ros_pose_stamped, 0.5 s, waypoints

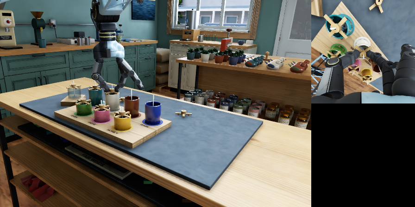R 628 14 124, 3 -3 -100, 71 -70 4, 16, tips 0 -21 176, 30 111 168, 0 18 178, -30 110 168. Camera -6 -642 365, 77 54 -32, 58 -81 3
pose: {position: {x: 0.6276, y: 0.0143, z: 0.1239}, orientation: {x: 0.922, y: 0.386, z: 0.007, w: 0.021}}
gripper: {position: 0.0163}
thumb: {thumb_x: 0.0000, thumb_y: -0.0213, thumb_z: 0.1756}
index: {index_x: 0.0303, index_y: 0.1113, index_z: 0.1678}
middle: {middle_x: 0.0000, middle_y: 0.0183, middle_z: 0.1781}
ring: {ring_x: -0.0303, ring_y: 0.1103, ring_z: 0.1681}

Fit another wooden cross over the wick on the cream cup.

pose: {position: {x: 0.6277, y: 0.0141, z: 0.1279}, orientation: {x: 0.922, y: 0.386, z: 0.007, w: 0.021}}
gripper: {position: 0.0262}
thumb: {thumb_x: 0.0000, thumb_y: -0.0284, thumb_z: 0.1754}
index: {index_x: 0.0303, index_y: 0.1125, index_z: 0.1666}
middle: {middle_x: 0.0000, middle_y: 0.0245, middle_z: 0.1781}
ring: {ring_x: -0.0303, ring_y: 0.1115, ring_z: 0.1671}
